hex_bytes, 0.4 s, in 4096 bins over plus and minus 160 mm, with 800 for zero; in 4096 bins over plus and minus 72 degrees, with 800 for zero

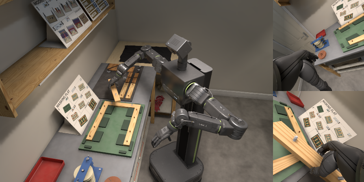R -227 1092 1489, 0 100 0, -96 0 -27, 38, tips 13 13 105, 20 64 105, 5 64 105, -8 34 49, -17 32 46. L 108 959 806, 0 100 0, 98 0 22, 81, tips 13 10 103, 18 -89 104, 3 -90 105, -11 -90 102, -24 -88 86. Base. Camera 1243, -2 60 80, 100 3 0

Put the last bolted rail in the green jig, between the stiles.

C739D086C7FB8006A4B69800800800800800800800800800800800800800800800800800800800800800000800800800800800800800800800800800800800800800800800800
